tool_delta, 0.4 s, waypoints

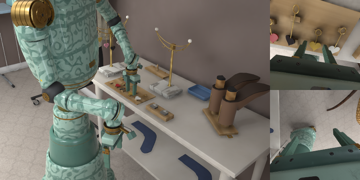R -69 782 872, 0 100 0, -33 0 -94, 110. L -6 847 1500, 0 100 0, 63 0 -77, 49. Base. Camera 881, 1 49 87, 100 -2 0

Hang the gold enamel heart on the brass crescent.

R500500500 L500501509500500500500 B500500500
